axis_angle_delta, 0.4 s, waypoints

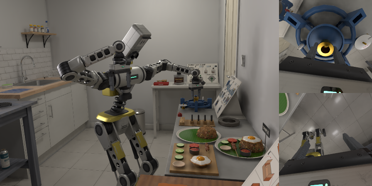R 300 -290 325, 0 0 -100, 0 -100 0, 110. L 253 608 90, 1 1 -100, -51 -86 -1, 48. Base. Camera 1218 -1159 534, -66 73 -19, 75 66 -4

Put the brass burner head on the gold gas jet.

right position: 0.0 0.0 0.0
left position: 0.0 0.0 -0.7; gripper: 3.8
